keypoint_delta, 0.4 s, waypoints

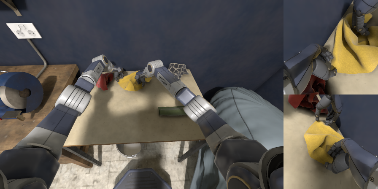R -6 576 581, 1 100 0, -59 0 81, 28, tips 15 26 124, 21 68 125, 4 68 126, -12 69 121, -28 71 109. L -166 576 637, 0 100 0, -45 0 -89, 34, tips 15 -22 124, 21 -71 126, 4 -71 125, -12 -72 121, -28 -74 110. Base. Head -3 50. Camera 1402, 0 77 64, 100 0 0

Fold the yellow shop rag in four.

R501512498502501497496501504t500500500i500500500m500500500r500500500l500500500 L502512499500500500500500500t500499500m500500500r500500500l500500500 B500500500
